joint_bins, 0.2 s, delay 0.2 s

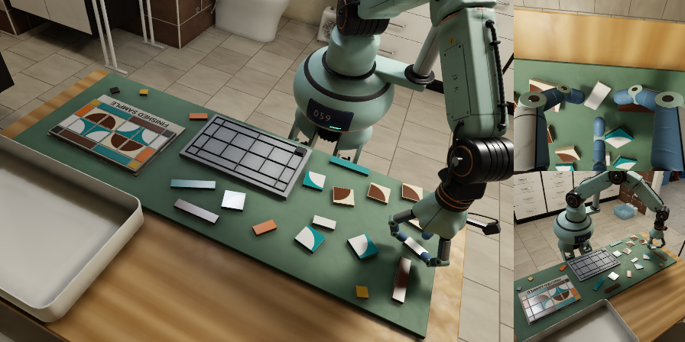R joints -31 42 80 -6 52 61, 485 306 883, 0 -1 -100, 90 -44 0, 45, tips 0 -30 133, 26 15 132, -27 15 133. Torso joints 260. Base. Camera 1032 128 1516, -65 -23 -72, -42 90 9

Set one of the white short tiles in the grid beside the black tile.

128 128 128 128 128 128 81 128 128 128 128 128 128 128 128 128 128 128 128 128
